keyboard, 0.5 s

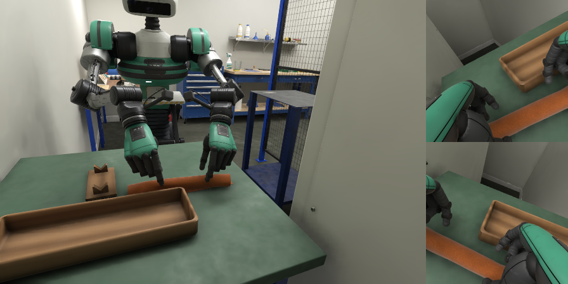R -121 306 524, 28 96 9, 27 1 -96, 30, tips 15 15 124, 15 78 125, 6 44 75, -10 40 66, -21 38 60. L -5 308 556, -28 96 -8, -27 0 96, 31, tips 15 -15 125, 15 -78 125, 6 -43 74, -10 -40 66, -21 -39 59. Base. Camera 1215, 2 37 93, 100 -5 0

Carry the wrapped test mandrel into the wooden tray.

R> f32 s1 L> f31 s1 x1
